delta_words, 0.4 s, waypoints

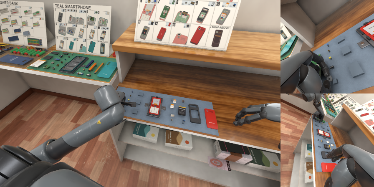R 372 362 186, 0 100 -1, -67 1 75, 96, tips 17 -13 122, 29 106 123, 6 107 125, -18 107 121. L -96 501 391, 0 100 0, 0 0 -100, 0, tips 17 -34 108, 25 -57 109, 6 -44 70, -13 -40 63. Base. Camera 506, 0 71 70, 100 0 0

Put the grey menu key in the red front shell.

Rt500500500i500500500m500500500r500500500 L right 12 up 20 close 1t500498499i500502499m500500500r500500500
